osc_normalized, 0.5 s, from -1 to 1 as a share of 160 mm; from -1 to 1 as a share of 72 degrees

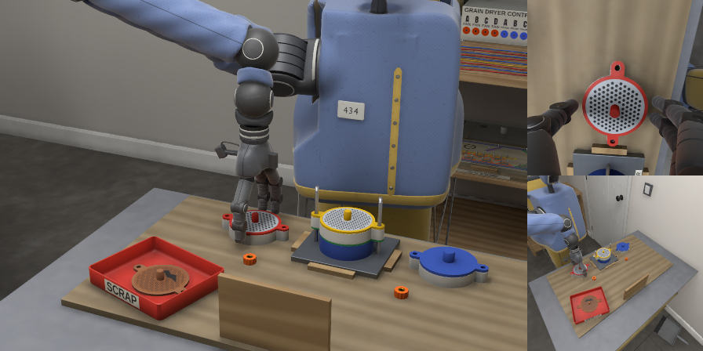R 505 -219 50, 1 0 -100, -97 24 -1, 122, tips 0 -73 177, 15 71 179, -15 71 178. Base. Camera 2094 104 874, -90 -17 -41, -18 98 -1

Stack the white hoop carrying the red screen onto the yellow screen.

[-0.001, 0.003, -0.045, 0.000, 0.000, 0.000, -0.52, 0.000, 0.041, 0.000, 0.000, -0.028, 0.000, 0.000, -0.027, 0.000, 0.000, 0.000, 0.000]
